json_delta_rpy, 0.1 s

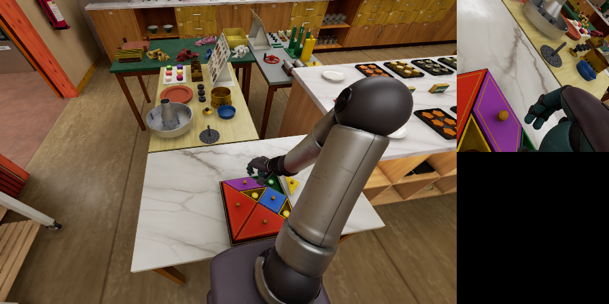R 457 -51 109, 4 1 -100, 87 50 4, 30, tips 15 24 124, 24 69 125, 7 69 125, -10 40 66, -21 39 59. Base. Camera 18 141 825, 64 -10 -76, -16 -99 0

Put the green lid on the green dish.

{"arm": {"position": {"x": -0.3, "y": -23.7, "z": -0.1}, "rotation": {"roll": 0.0, "pitch": 0.2, "yaw": 0.0}}}
